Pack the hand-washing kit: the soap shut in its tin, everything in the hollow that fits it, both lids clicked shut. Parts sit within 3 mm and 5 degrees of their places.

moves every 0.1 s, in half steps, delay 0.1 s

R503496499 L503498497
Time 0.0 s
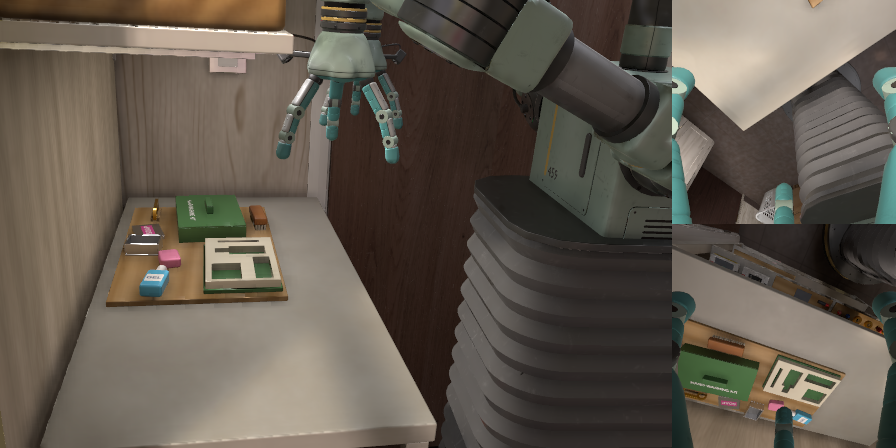C520 R512555559500600500507500400142t500418647i571541647m429541647e570482596 L500548460500600500493500600142t500582647i571459647m429459647e526500396

hold
R503496503
R505496513501500503500
R506496526
R511496541500502504500
R515496554500502504500
R519498564500502506500
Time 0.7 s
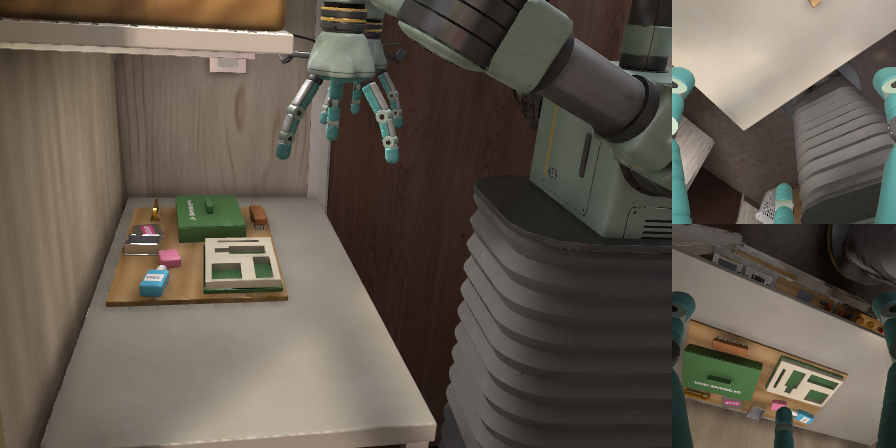C520 R512555562499600500507500400142t500418647i571541647m429541647e573483597 L500548460500600500493500600142t500582647i571459647m429459647e526500396

R522502574500502506500
R526508580500500506500
R530514586500500506500
R531522586498498506500
R534532585496496505500
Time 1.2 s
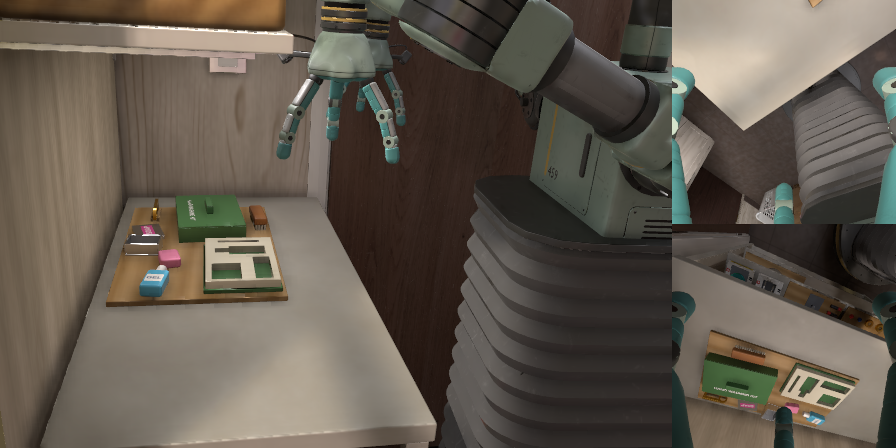C520 R515556576495600499506499400142t500418647i571541647m429541647e583489604 L500548460500600500493500600142t500582647i571459647m429459647e526500396

R536542580495492502500e551574545
R535554573495488502500e544586544
R531564560493484501500e534596542
R525572549493480501500e525602539
R519578534492476499500e512606535
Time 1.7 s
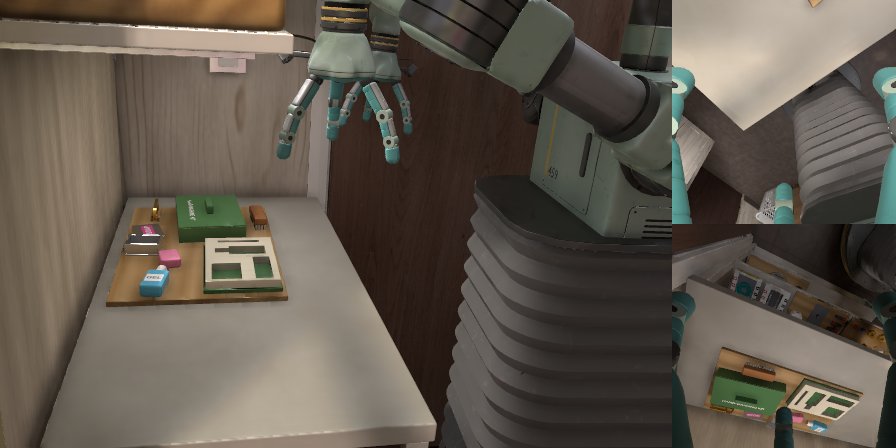C520 R521564591493600495511496401142t500418647i571541647m429541647e593503613 L500548460500600500493500600142t500582647i571459647m429459647e526500396

R509584519494472500500e499606530
R502586505494466498500e481610525
R490584492494462498500e473604519
R482580480496458498500e455604514
R474574470498456499500e445594508
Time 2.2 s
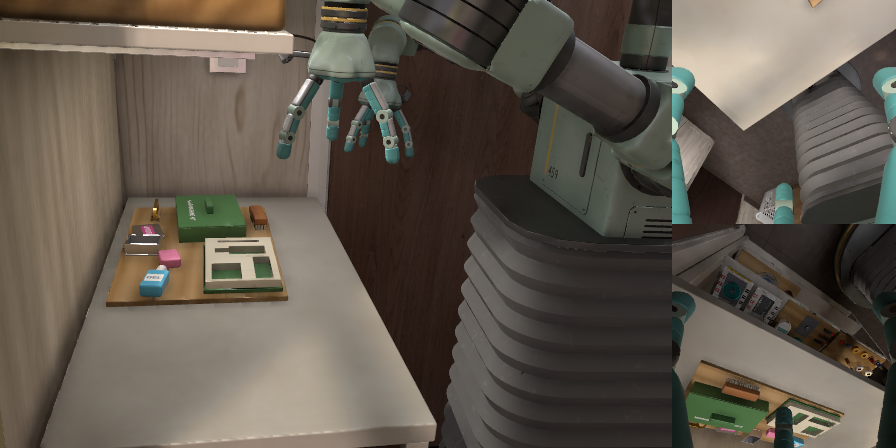C520 R523580595495599489529491405142t500418647i571541647m429541647e594522618 L500548460500600500493500600142t500582647i571459647m429459647e526500396

R466564462500454500500e437584500
R459554457502452501500e429574494
R456546454504452502500e424562490 Le498502506
R454536453508452501500e423552488
R454526455510454502500e424538486
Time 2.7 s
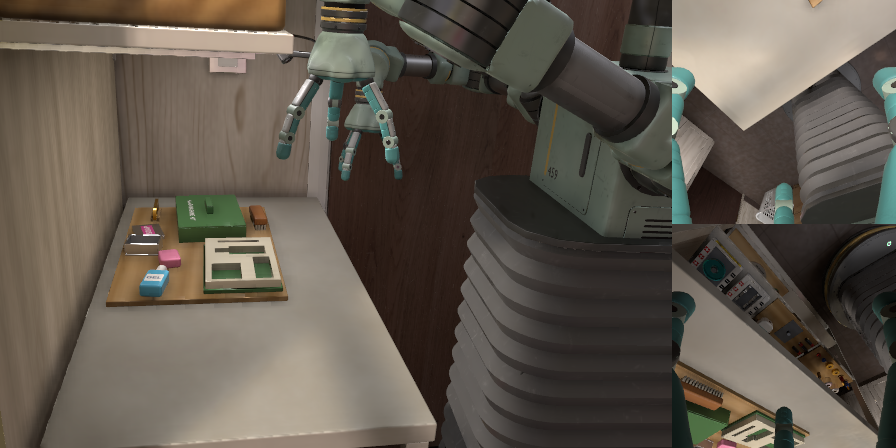C520 R516593589499599487555490417142t500418647i571541647m429541647e584537619 L500548460500600500493500600142t500582647i571459647m429459647e526500396

R455518458512456503500e424522484
R458510461512460503500 L503498499
R462504465512464503500
R467500471512468503500
R471498475512472503500e450500484
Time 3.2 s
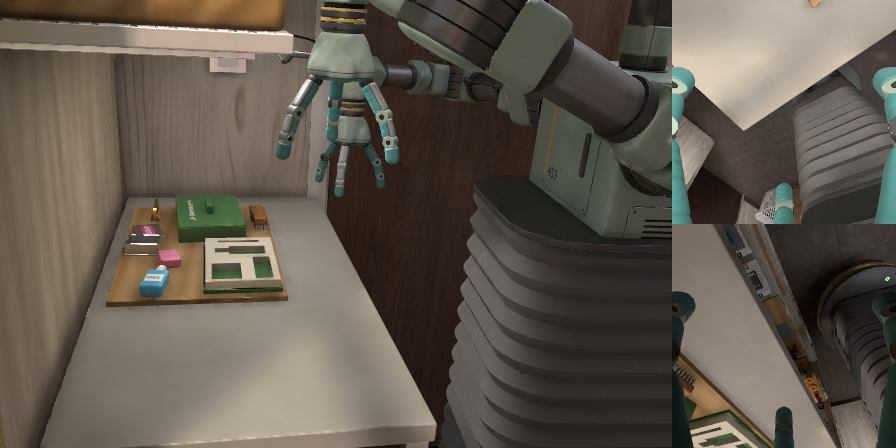C520 R508597582501600493576495435142t500418647i571541647m429541647e571542616 L499548460500600500493500600142t500582647i571459647m429459647e526500396

R476496479510478502500e455498484
R483494484508482501500e466492488
R489494489
hold
R498496495502496501500
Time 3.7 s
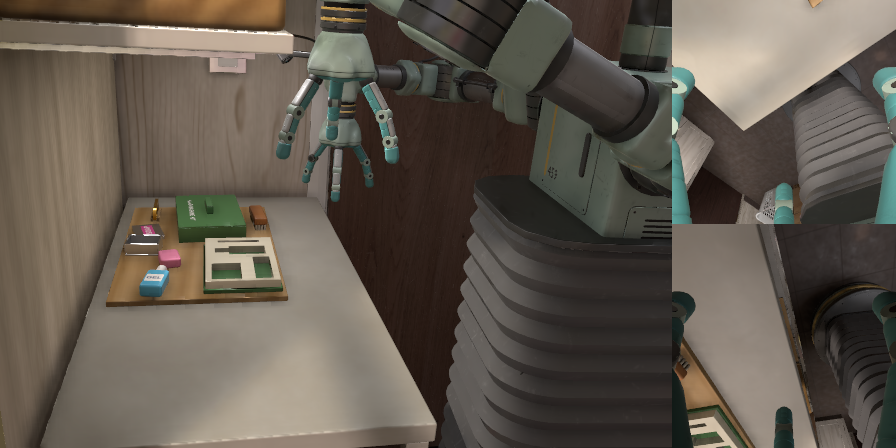C520 R503597578500600499585499447142t500418647i571541647m429541647e564541613 L499548460500600500493500600142t500582647i571459647m429459647e526500396

hold
hold
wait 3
R503496497
R505494498
R506494496
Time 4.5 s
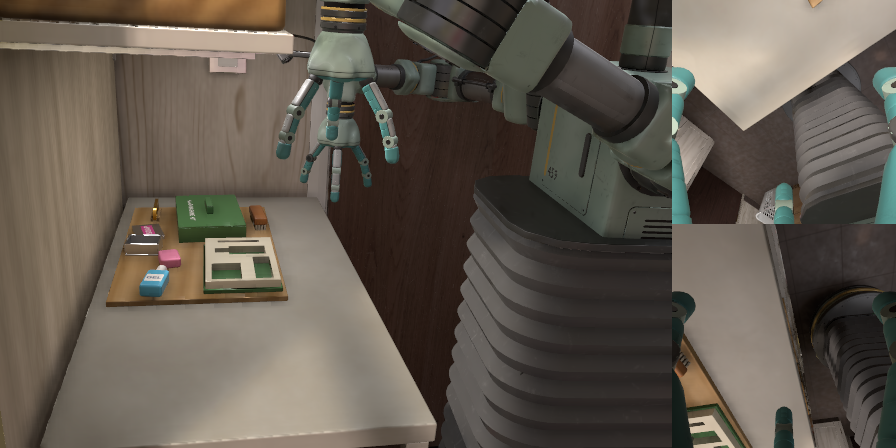C520 R503597578500600500585500448142t500418647i571541647m429541647e564541613 L499548460500600500493500600142t500582647i571459647m429459647e526500396

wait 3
R503496499
hold
hold
B500499505
B500497515
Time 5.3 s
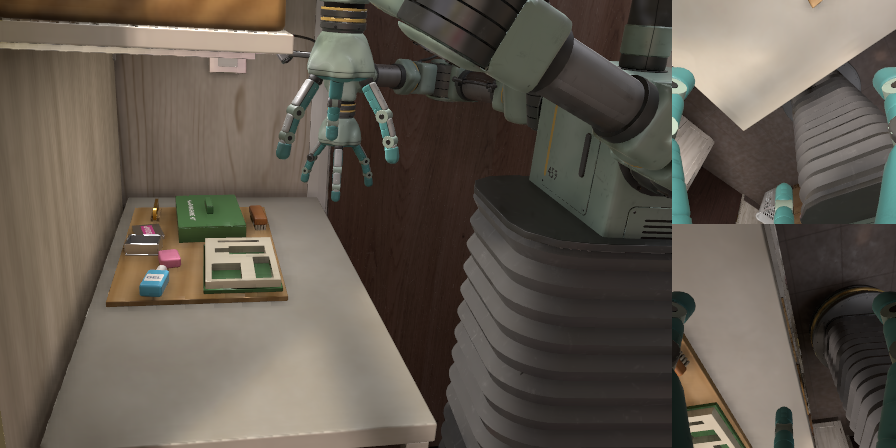C520 R503596578500600500585500448142t500418647i571541647m429541647e564541613 L499548460500600500493500600142t500582647i571459647m429459647e526500396

B499494528
B499491539
B499488549
B499486558
B498485566
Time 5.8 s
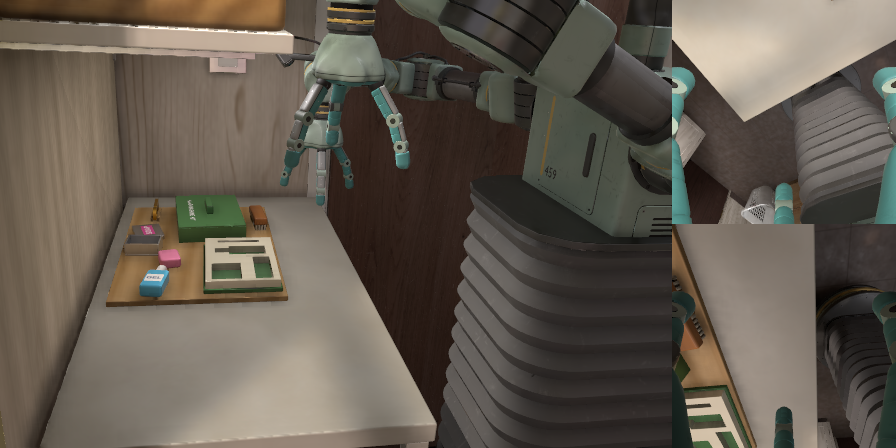C520 R491596568500600500591500459142t500418647i571541647m429541647e550541611 L502548451500600500481500598142t500582647i571459647m429459647e534500391

B498483573
B499482579
B499481584
B499481586
B499480587
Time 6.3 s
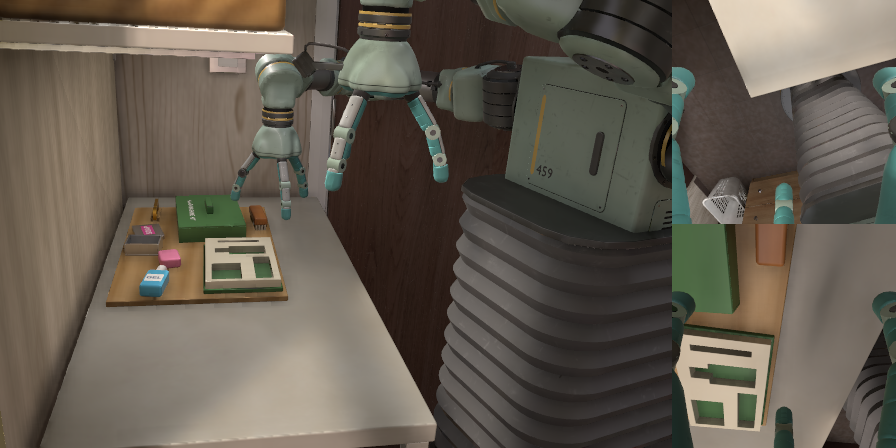C520 R470596541500600500599500484142t500418647i571541647m429541647e517541599 L512548432500600500455500590142t500582647i571459647m429459647e558500382

B499480586
B499481583
B499482579
B499483573
B498484567
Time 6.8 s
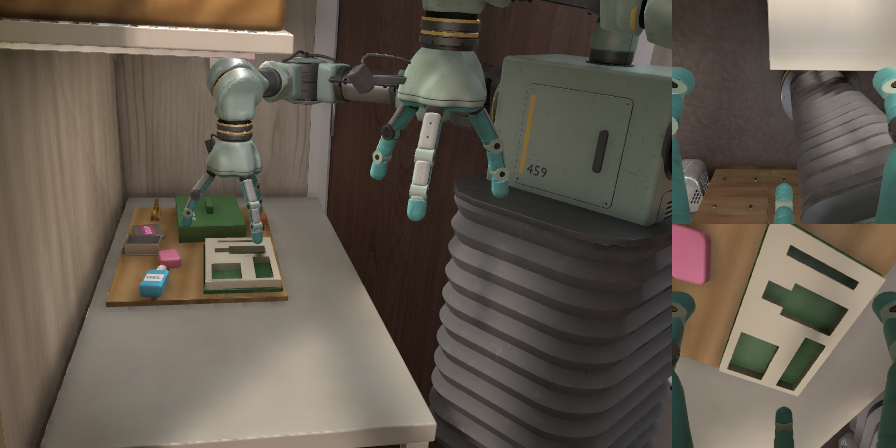C520 R456596508500600500599500513142t500418647i571541647m429541647e484541576 L528548414500600500432500573142t500582647i571459647m429459647e586500380

B498487558
B499489549
B500491538
B499493528
B499497516
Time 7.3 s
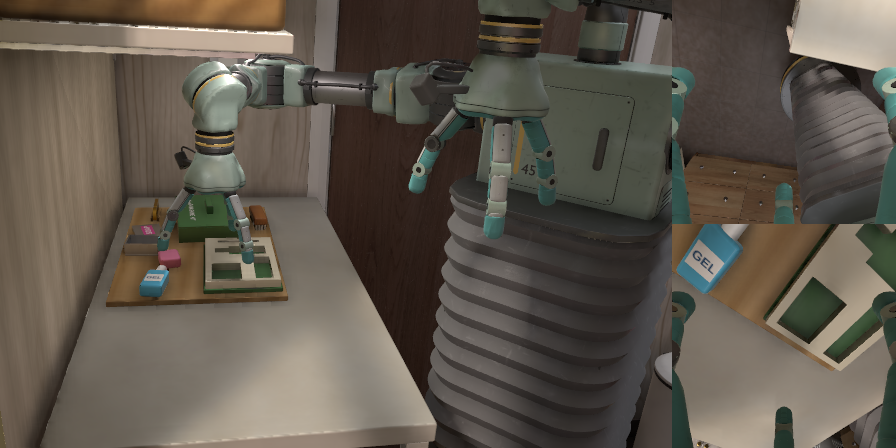C520 R453596486500600500595500531142t500418647i571541647m429541647e467541556 L540548406500600500420500560142t500582647i571459647m429459647e605500384

hold
hold
hold
hold
hold
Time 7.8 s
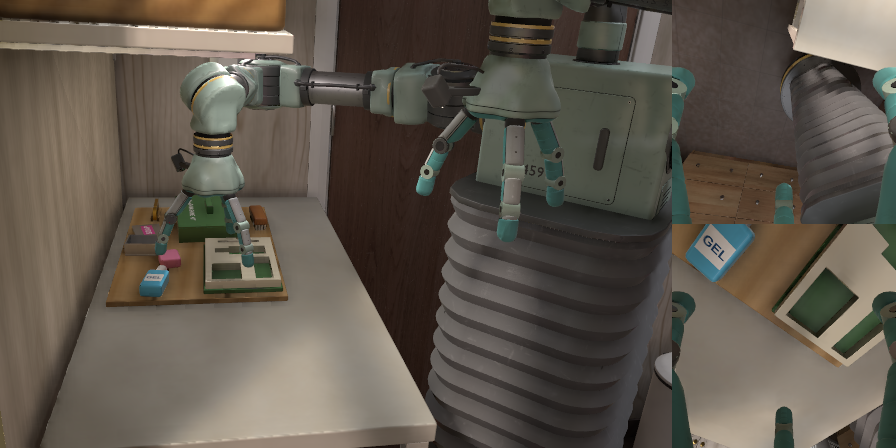C520 R453596483500600500595500532142t500418647i571541647m429541647e465541553 L541548406500600500419500558142t500582647i571459647m429459647e608500384

hold
hold
hold
R491498516t500507500i494496500m506496500
R476500531500498500500t500512500i490494500m510494500
R456506555500496500500t500511500i490494500m510494500
